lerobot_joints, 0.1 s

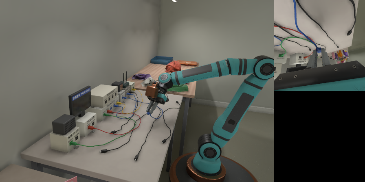R joints -22 -25 134 48 59 -85, 369 276 104, 5 71 -71, -100 8 1, 15. Camera -219 1263 602, 54 -78 -31, -81 -58 4
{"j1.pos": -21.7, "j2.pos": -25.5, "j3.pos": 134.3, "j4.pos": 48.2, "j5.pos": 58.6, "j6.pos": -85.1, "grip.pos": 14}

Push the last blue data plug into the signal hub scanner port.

{"j1.pos": -20.8, "j2.pos": -23.9, "j3.pos": 134.2, "j4.pos": 47.8, "j5.pos": 50.1, "j6.pos": -78.9, "grip.pos": 0}
